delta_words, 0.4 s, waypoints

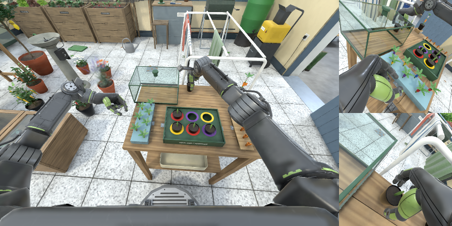R 136 501 629, 0 100 0, -2 0 100, 63, tips 15 8 124, 24 86 125, 6 86 125, -10 40 66, -21 39 60. L -226 461 374, 65 53 -54, -57 -14 -81, 10, tips 15 -29 124, 16 -64 125, 6 -43 75, -10 -40 66, -21 -39 60. Base. Head 0 52. Camera 549, 0 79 62, 100 0 0

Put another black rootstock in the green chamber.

R right 0 close 10t500505500i500495500m500495500r500500500l500500500 L right 0 open 1t500499500i500500500m500500500r500500501l500500500 B500500500 E500500
